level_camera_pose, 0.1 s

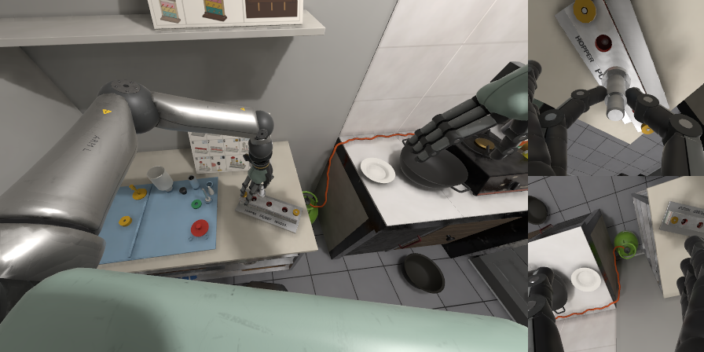R 377 242 243, 0 100 0, -99 0 10, 126, tips 0 -75 145, 23 74 147, 0 74 147, -23 74 147. L -12 609 395, 0 100 0, 80 0 61, 16, tips 0 18 145, 23 -78 145, 0 -16 146, -23 -89 140. Base. Camera 1602, 0 80 60, 100 0 0
R594560311500600500401500510126t500500500i500500500m500500500r500500500 L497652349500600500580500561016t500500500i500500500m500500500r500500500 B500500500

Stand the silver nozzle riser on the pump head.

R594561311500600500401500510126 L509651344500600500583501556001t500487495m500518492
